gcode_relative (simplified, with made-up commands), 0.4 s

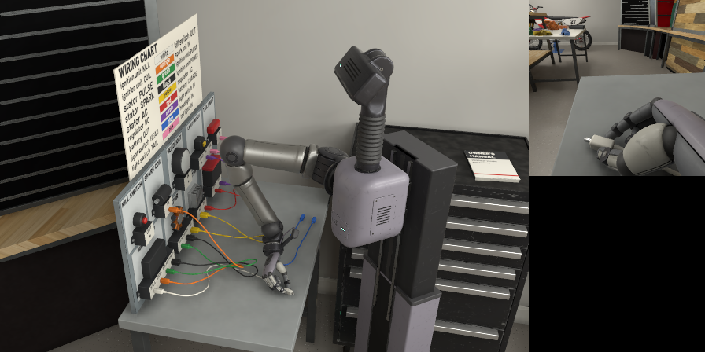R 240 -92 11, -30 67 -68, 91 41 0, 2, tips 13 28 104, 16 48 105, 5 37 60, -8 34 53. Base. Camera 809 1054 1122, -35 -80 -49, -91 40 -1

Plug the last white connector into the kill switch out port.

G91 G1 X0.0 Y0.0 Z0.0 A0.0 B0.0 C0.0 S0.2
M100 (thumb) -1.1 -10.8 4.5
M100 (index) -2.1 8.5 5.2
M100 (middle) -0.5 0.2 -4.1
M100 (ring) 0.0 0.0 -1.7
